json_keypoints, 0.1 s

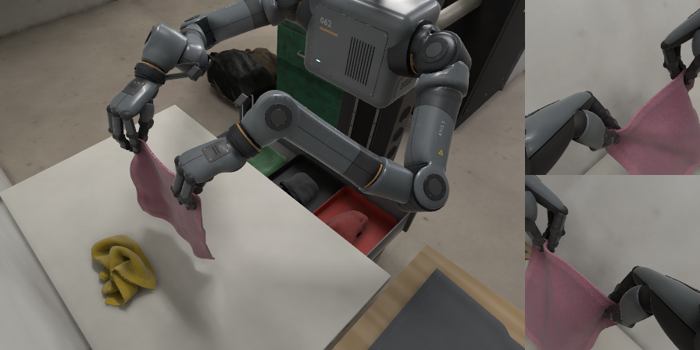R 669 -115 406, 31 17 -93, 92 21 34, 0, tips 16 38 124, 24 51 125, 6 50 125, -13 47 121. L 669 73 415, 32 -18 -93, -91 20 -35, 0, tips 14 -40 124, 24 -51 125, 6 -51 126, -13 -48 121. Base. Camera 872 490 953, -46 -49 -74, -73 69 0
{"right": {"points": [631.5, -135.9, 517.8, 659.7, -117.2, 402.2, 678.1, -113.1, 409.1], "thumb": [16.4, 38.3, 124.1], "index": [23.8, 50.8, 125.0], "middle": [5.6, 50.2, 125.3], "ring": [-12.6, 47.3, 121.3]}, "left": {"points": [630.8, 94.2, 526.5, 659.9, 74.9, 411.2, 678.2, 70.8, 418.3], "thumb": [14.5, -39.6, 124.2], "index": [23.8, -50.9, 125.1], "middle": [5.6, -51.4, 126.3], "ring": [-12.7, -48.1, 121.2]}, "base": [0.0, 0.0, 0.000]}

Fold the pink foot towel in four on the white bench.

{"right": {"points": [631.4, -136.0, 517.9, 659.7, -117.3, 402.3, 678.0, -113.2, 409.2], "thumb": [21.6, 72.9, 106.6], "index": [21.7, 29.5, 114.5], "middle": [5.6, 38.8, 118.9], "ring": [-12.1, 47.3, 121.3]}, "left": {"points": [630.8, 94.3, 526.6, 659.9, 74.9, 411.4, 678.2, 70.9, 418.4], "thumb": [21.4, -74.1, 107.2], "index": [22.0, -30.6, 115.5], "middle": [5.6, -38.2, 119.3], "ring": [-13.2, -48.4, 121.2]}}
